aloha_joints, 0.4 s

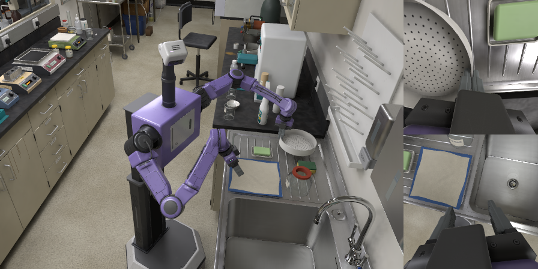R joints 48 18 138 126 -76 -140 78, 428 -1 225, 34 37 -86, 74 -68 0, 69. L joints 132 81 33 85 -56 -90 -54, 453 563 76, -1 0 -100, -99 -16 1, 5. Torso joints 827. Base. Camera 866 -1101 1233, -41 71 -58, 85 52 4
[2.302, 1.418, 0.570, 1.479, -0.976, -1.575, -0.950, 0.06, 0.837, 0.309, 2.406, 2.206, -1.330, -2.437, 1.367, 0.73, 0.827, 0.000, 0.000, 0.000]

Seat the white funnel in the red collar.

[2.337, 1.375, 0.702, 1.571, -0.889, -1.768, -0.732, 0.00, 0.834, 0.309, 2.407, 2.206, -1.333, -2.437, 1.364, 0.73, 0.827, 0.000, 0.000, 0.000]
